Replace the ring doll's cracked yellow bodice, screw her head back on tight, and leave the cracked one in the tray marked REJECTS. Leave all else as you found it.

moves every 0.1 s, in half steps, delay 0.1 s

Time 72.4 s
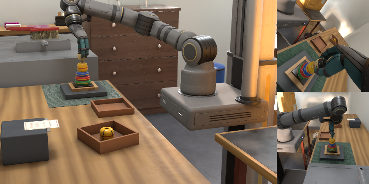C515 R447570644500600500542500409028t513519604i520558605m505560605e508545676

R500510500t500519495i500492498
hold
hold
hold
R499502498500530500500
R499502498500562500500
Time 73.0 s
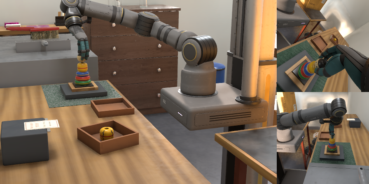C515 R447571644500600500542500409028t512519604i521558605m504560605e508545677

R501502497500602500500
R501502497500628500500
R501500497498642501500
R501500497498648501500e633424535
R501502497498650501500
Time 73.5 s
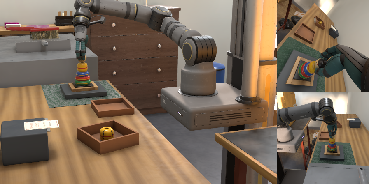C515 R447571644500600502470502405028t512519604i521558605m505561605e529537689

R500502496496652501500
R500502496499652503500
R499502496499652503500t503519495i498492499m500490497
R499504496499652503500
R497506499498650501500e511390265
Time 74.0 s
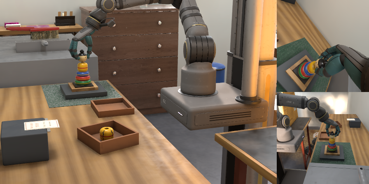C515 R447571643501600501403501477028t511519604i521558605m505561605e547508668

R498506501500638500500
R496502501501624502500e467478386
R496498501503616503500
R496496501503624503500
R496498501503636503500t504517495i499491497
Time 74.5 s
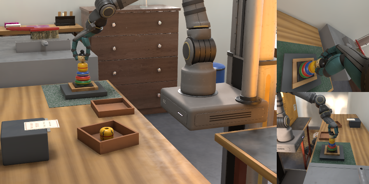C515 R447572643501600499421502561027t512520604i520558606m505561605e540501646

R494500502505648502500e372556524
R497500503504652500500
R497500503504652499500
R499502503504646499500t501513497i499494499m500493498
R501502502506620498500t500504500i500498500m500498500e413564466
